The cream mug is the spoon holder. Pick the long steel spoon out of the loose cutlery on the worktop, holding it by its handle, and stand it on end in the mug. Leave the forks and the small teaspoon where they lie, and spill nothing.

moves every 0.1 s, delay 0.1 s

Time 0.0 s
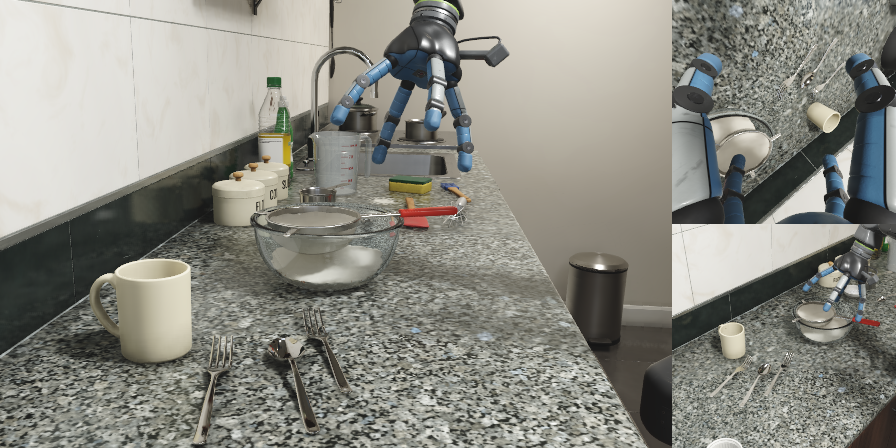C514 R522523461475587458407466485150t500414647i586500647m500586647r414500647e621474449

hold
R497502494501499501500t500506500i494500500m500494500r506500500
R493504484502499502500t500512500i489500500m500489500r511500500
R488508471503497503500i489500500m500489500r511500500
R484512460504496505500t500509499i490500499m500490499r511500499
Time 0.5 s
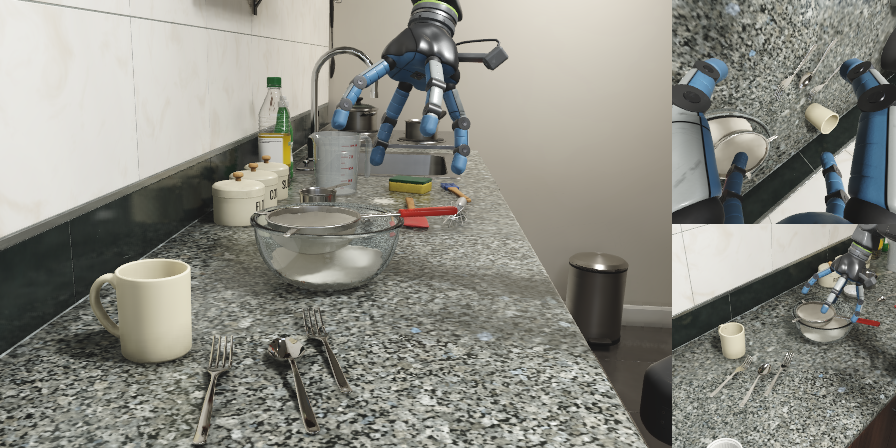C514 R521523458474588459408465484139t500423647i578500647m500578647r422500647e621474449

R481515454505493506500t500506500i489500500m500489500r511500500
R480517452506492506500t500506500i489500500m500489500r511500500
R480518453506491506500t500505500i488500500m500488500r512500500
R480519452507490506500t500506500i489500500m500489500r511500500
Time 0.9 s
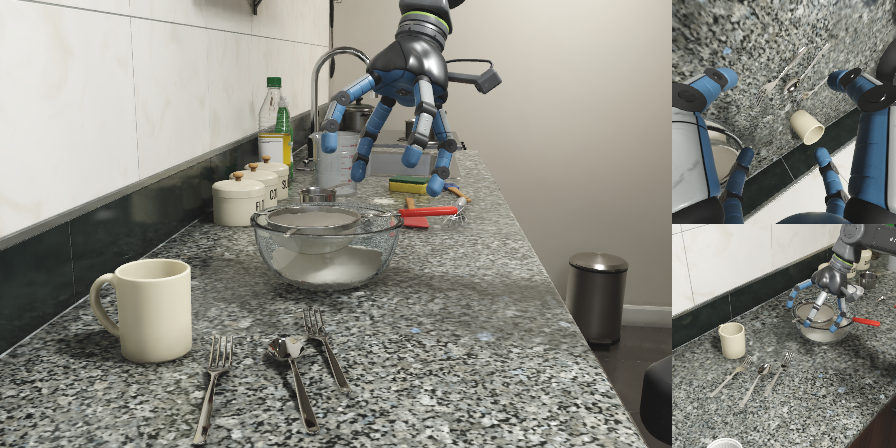C514 R514529442472588463412461474118t500431647i565500647m500565647r435500647e621474445

R480520453507488506500t500507500i489500500m500489500r511500500
R480522453508487506500t500508500i488500500m500488500r512500500
R481524455508486505500t500509500i488500500m500488500r512500500
R481526455509485505500t500509500i488500500m500488500r512500500
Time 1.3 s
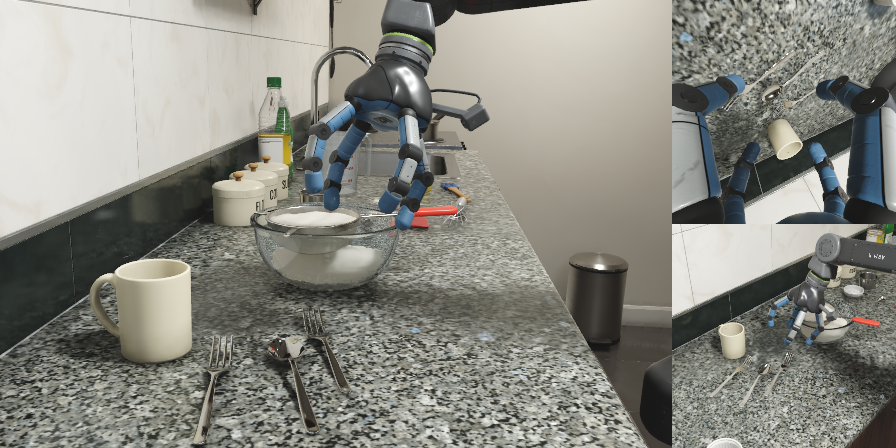C514 R507536426471590466420458458097t500440647i552500647m500552647r448500647e617477439

R482527458510485504500t500509500i488500500m500488500r512500500
R483528459510485502500t500509500i488500500m500488500r512500500
R484529463511485500500t500512500i487500500m500487500r513500500
R485530465511485498500t500512500i488500500m500488500r512500500
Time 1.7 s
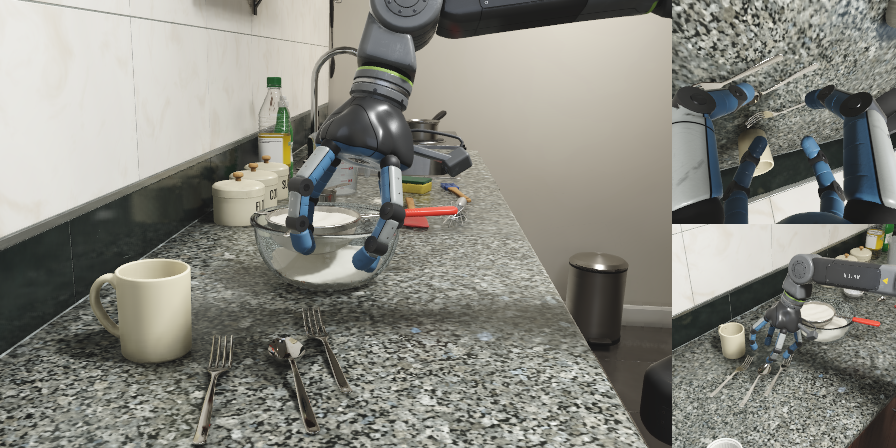C514 R500546412473592472431462439072t500451647i538500647m500538647r462500647e610482432

R486531469512486497500t500512500i494500500m500494500r506500500e471532475
R488531473512487495500t500512500i495500500m500495500r505500500e470538474
R490531478513488493500t500509500i498500500m500498500r502500500e469543475
R491530483513490491500t500508497i485500494m500484494r515500494e466549480
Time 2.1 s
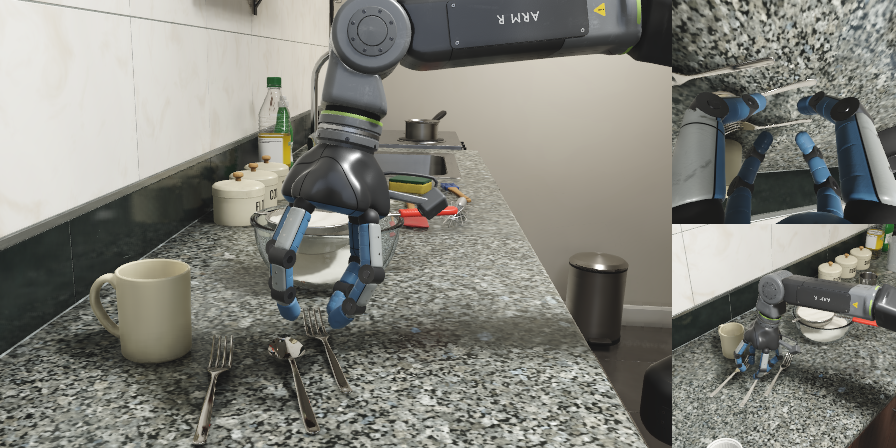C514 R496556401482597482441475423048t500466647i530500647m500530647r471500647e599493424

R494528487512492490500t500502500i499500500m500499500r501500500e466551488
R495524491511494490500t500504499i495500498m500495498r505500498e467551495
R497519495509496492500t500511497i487500495m500488495r512500495e471546502
R499514498507497493500t500501500i504500501m500504501r496500501e476539506
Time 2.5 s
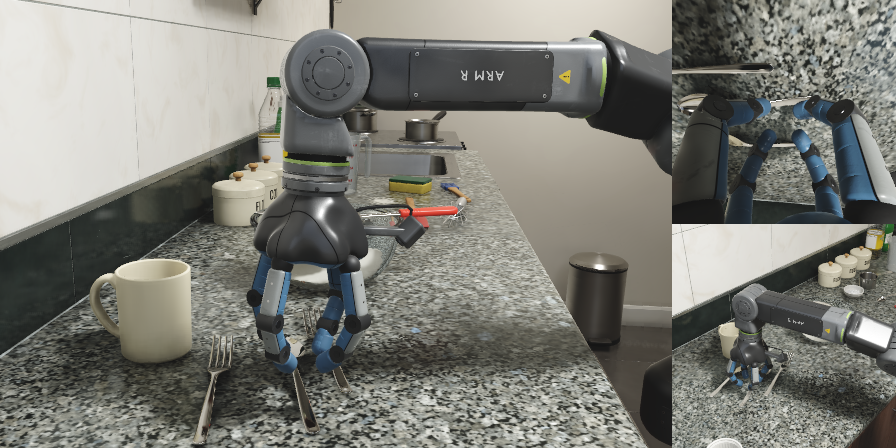C514 R494566397495600495447493415036t500471646i523500645m500523645r477500645e587511419

R500509499t500499501
R500505500m500511504r489500504
hold
hold
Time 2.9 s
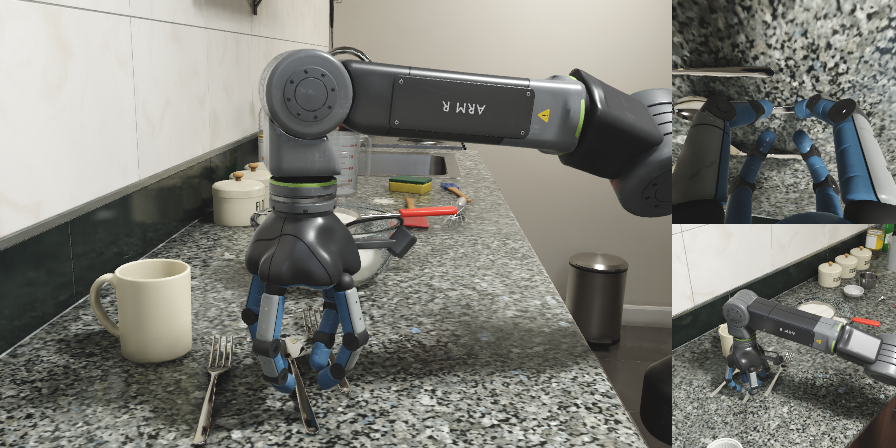C514 R494569397500600500448500414037t500473646i526500646m500526646r474500646e581521420

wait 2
R500501500500501500500
R501503500501502500500
R501506500501503500500
R501507499500503500500
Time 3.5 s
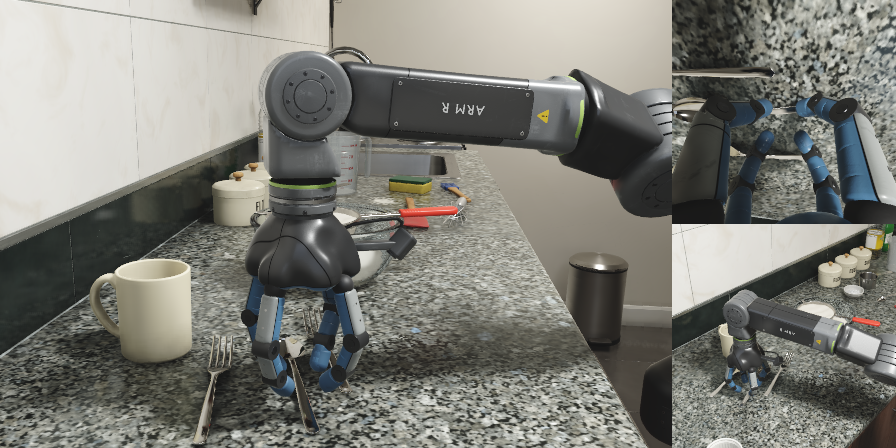C514 R494569397500600500448500415039t500472646i527500646m500527646r473500646e581521420

R500507500
R500507500
R500506500
R500507500
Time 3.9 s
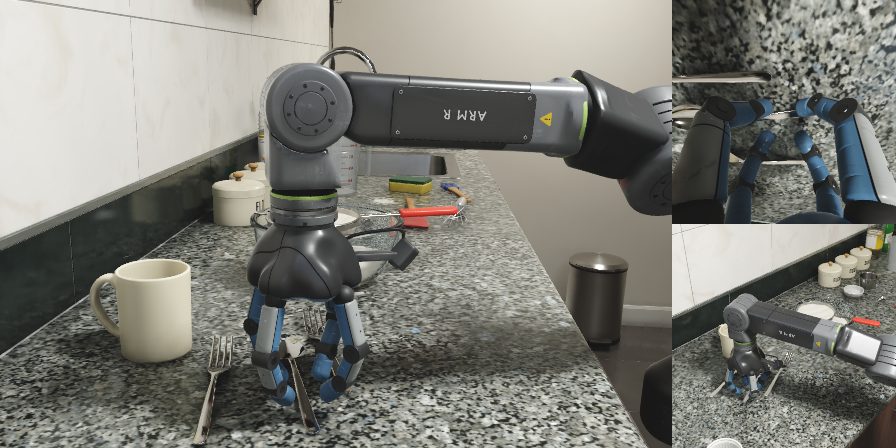C514 R494572397500600500445500416039t500472646i527500646m500527646r473500646e582520419

R500506500
R500507500
R500507500
R500507500
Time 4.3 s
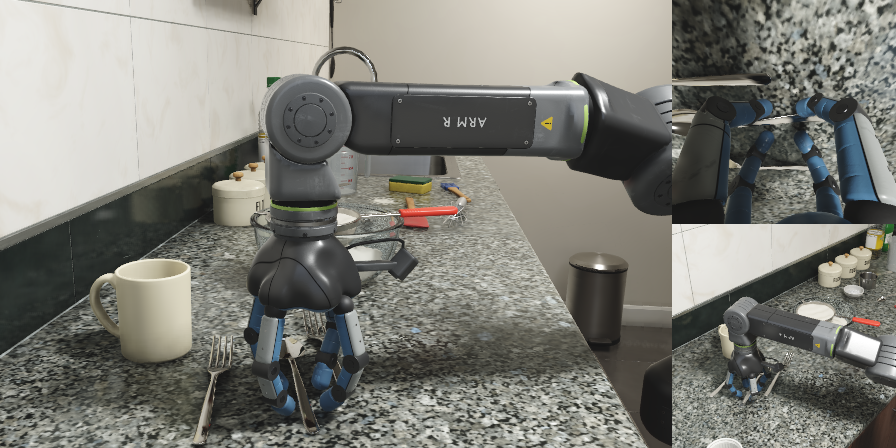C514 R494574397500600500445500416039t500472646i527500646m500527646r473500646e583520418

R500507500
R500500500
hold
Rt500500501i501500501
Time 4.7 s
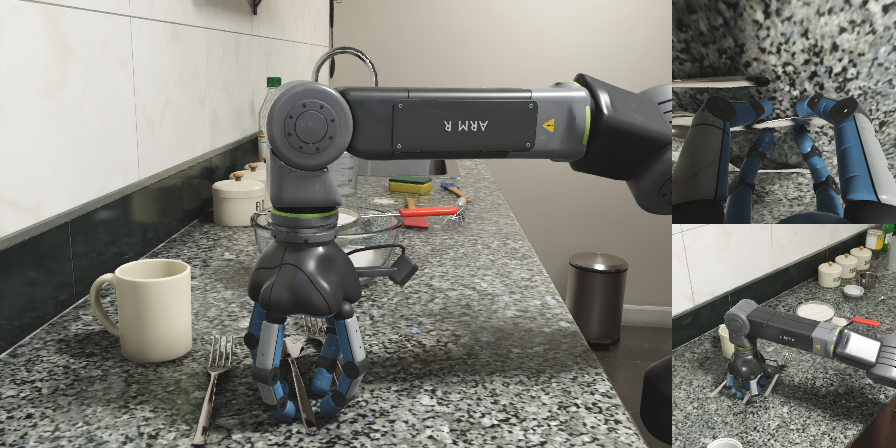C514 R494575397500600500445500416039t500472646i527500646m500527646r473500646e583520417

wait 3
Rt500503500i497500500m500498500r502500500
Rt500506500i495500500m500495500r505500500
Ri494500500
Rt500506500i494500500m500495500r505500500
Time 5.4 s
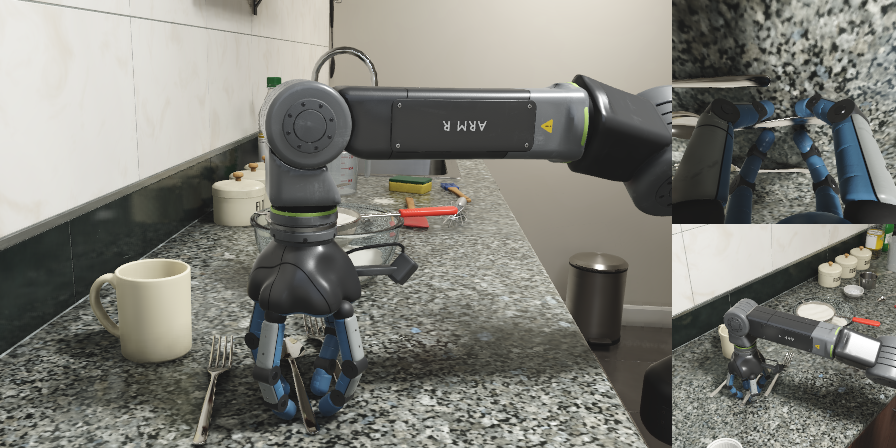C514 R494575397500600500445500416033t500476647i525500647m500525647r475500647e583520418

Rt500506500i494500500m500495500r505500500
Rt500506500i494500500m500495500r505500500
Rt500506500i494500500m500495500r505500500
Rt500506500i494500500m500495500r505500500
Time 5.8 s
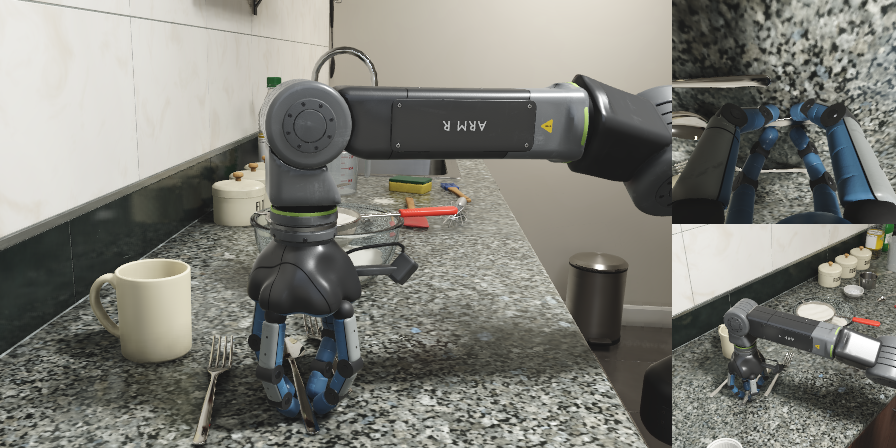C514 R494575397500600500445500416021t500483647i519500647m500520647r480500647e583520418

Rt500506500i494500500m500495500r505500500
Rt500501499i494500499m500495500r501500500
Rm500497500
Rt500507496i493500496m500494496r508499496
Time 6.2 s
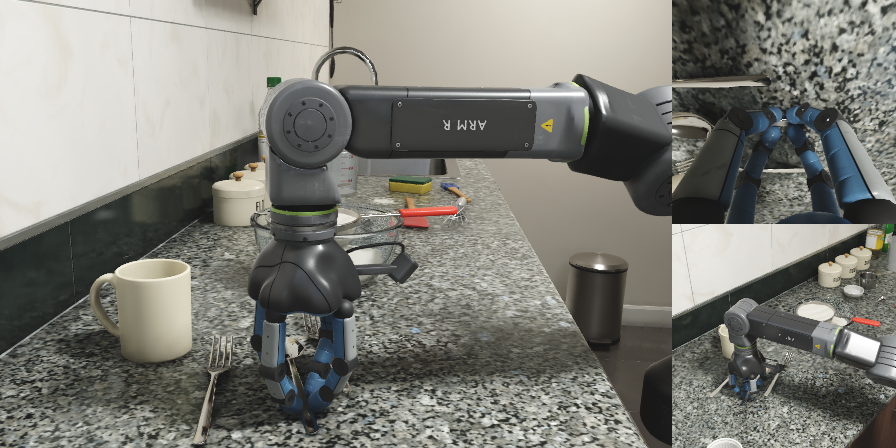C514 R494575397500600500445500416014t500486648i514500647m500515647r482501647e583520418

Rt500509496i492501495m500492495r511499495
Ri493501496m501493496
Rt500506498m501495498
Rr508497496
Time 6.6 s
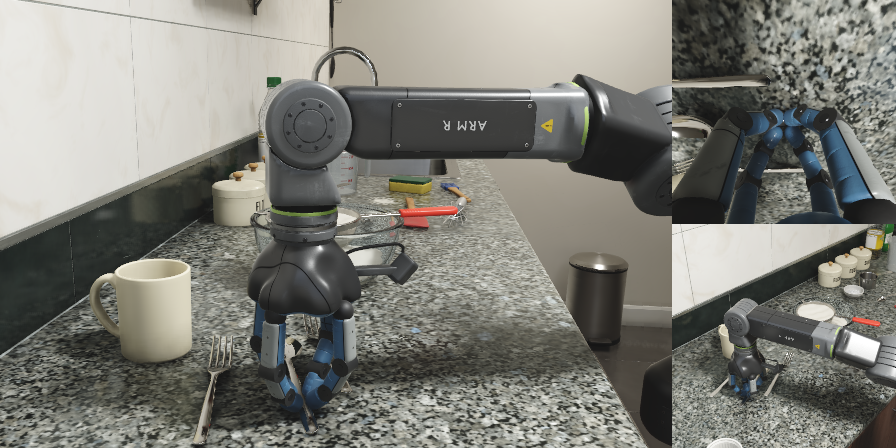C514 R494575397500600500445500416009t500488646i511499645m499513645r485502646e583520418

Rr507496497
Ri496502498m502494497
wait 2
R500496500499501500500t500506497r506494497
R500489500497502501500
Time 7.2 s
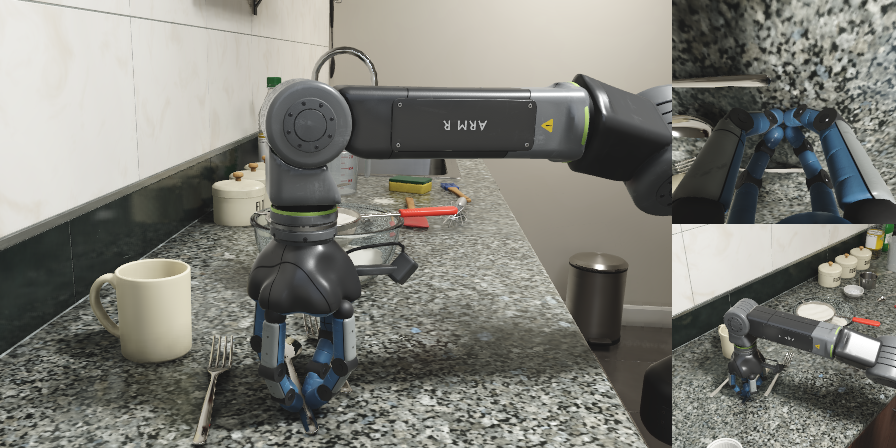C514 R494575397500600500445500416009t500488647i511499645m499513646r486502646e583520418

R498476501493504502500
R497466502490506504500i497503499
R494459505486509505500i495501498m501494497r505499498
R493457505483511506500
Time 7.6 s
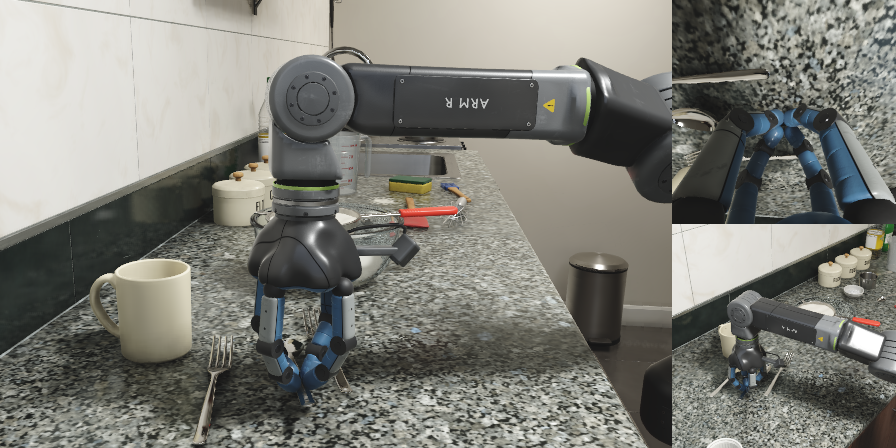C514 R494570397498600495443495418008t500489646i510499645m499513646r487501645e584516419

R490458508482512506500i495500498
R488459508482512507500t500504498i493500497m502493497r507500497
R485459510482512508500t500505497i492500496m502492496r508499496
R482459510482513508500t500506497i491501495m502491496r509499495
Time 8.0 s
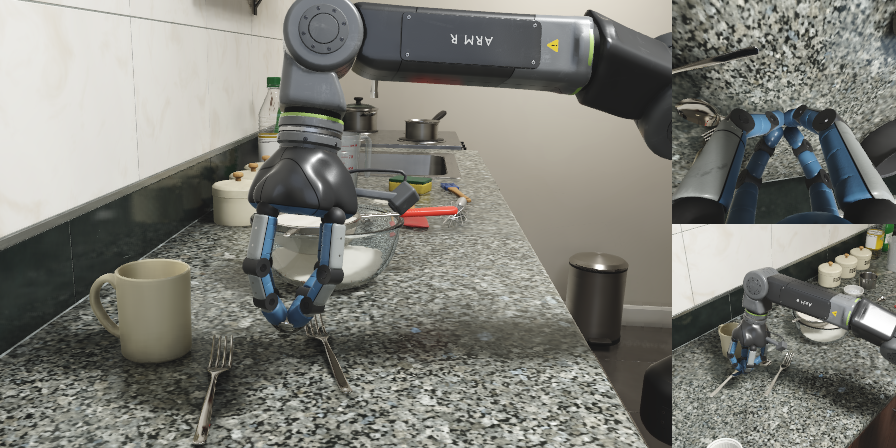C514 R490554399488596474433473431006t500491645i510499645m498512645r487501645e588506424

R479459513482513508500t500507496i490501494m502490495r510499494
R476460513482513508500t500508496i489501494m502489495r511499494
R473461514483513509500t500509495i488501493m502488494r512499493
R471465515483513510500i487501492m502487493r513499492
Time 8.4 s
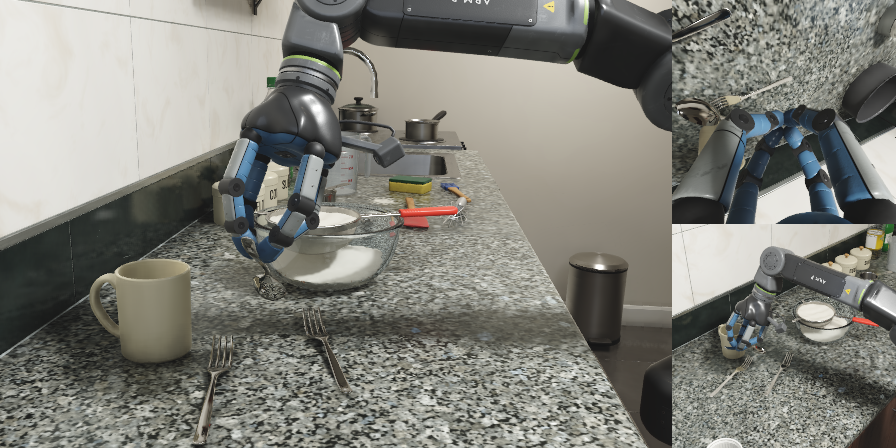C514 R483539402473586457427453450005t500490646i510499645m498511645r488501645e590500430

R470468516484514510500t500510495
R469471517484514511500t500510494i486501492
R469475516484514511500
R469479516485513512500
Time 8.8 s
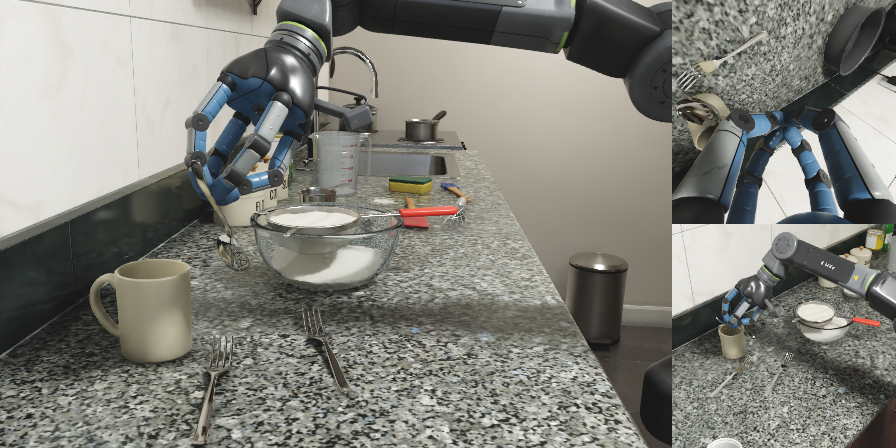C514 R472527408456573448428436473005t500491646i510499645m498511645r488501645e589499436

R469483516485513513500
R470487514486513513500
R473492513487512512500
R478496511489510511500
